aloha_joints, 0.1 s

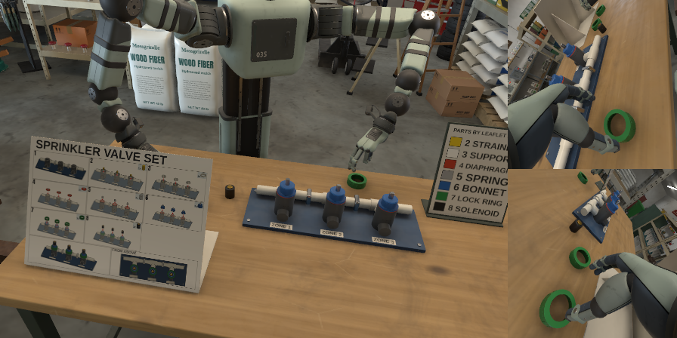R joints 130 42 -41 109 -48 -17 -97, 339 -401 82, -1 0 -100, 62 78 -1, 72, tips 12 -3 104, 20 82 105, 5 81 105, -8 34 55. L joints 103 62 48 114 24 -7 -110, 418 198 80, 1 -1 -100, -36 93 -1, 72, tips 12 3 105, 20 -81 106, 5 -81 105, -8 -34 55. Torso joints 801. Base. Camera 1171 -449 707, -76 30 -58, 33 94 4
[1.796, 1.075, 0.837, 1.987, 0.417, -0.130, -1.927, 0.89, 0.012, 0.003, 0.105, 0.020, -0.081, 0.106, 0.005, -0.081, 0.105, -0.008, -0.034, 0.055, 2.261, 0.738, -0.720, 1.904, -0.836, -0.292, -1.686, 0.89, 0.012, -0.003, 0.104, 0.020, 0.082, 0.105, 0.005, 0.081, 0.105, -0.008, 0.034, 0.055, 0.801, 0.000, 0.000, 0.000]

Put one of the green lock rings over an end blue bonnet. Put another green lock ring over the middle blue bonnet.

[1.795, 1.075, 0.837, 1.986, 0.418, -0.132, -1.927, 0.89, 0.013, 0.003, 0.105, 0.020, -0.082, 0.106, 0.005, -0.081, 0.105, -0.008, -0.034, 0.055, 2.244, 0.792, -0.747, 1.841, -0.858, -0.334, -1.701, 0.89, 0.012, -0.003, 0.104, 0.020, 0.082, 0.105, 0.005, 0.082, 0.105, -0.008, 0.034, 0.055, 0.801, 0.000, 0.000, 0.000]
